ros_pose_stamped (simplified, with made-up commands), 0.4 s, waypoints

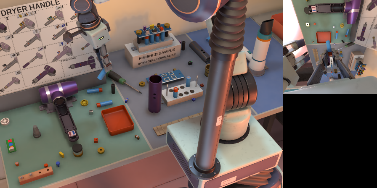R 394 256 267, 5 -21 -98, 98 22 0, 16. Base. Camera -633 562 1125, 67 -29 -68, -39 -92 0
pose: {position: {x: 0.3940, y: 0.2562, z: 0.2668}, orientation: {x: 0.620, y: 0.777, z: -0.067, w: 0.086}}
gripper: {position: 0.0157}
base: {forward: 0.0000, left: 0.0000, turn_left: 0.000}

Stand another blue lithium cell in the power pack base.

pose: {position: {x: 0.4085, y: 0.1004, z: 0.2522}, orientation: {x: 0.683, y: 0.683, z: -0.186, w: 0.182}}
gripper: {position: 0.0000}
base: {forward: -0.0001, left: 0.0000, turn_left: 0.000}
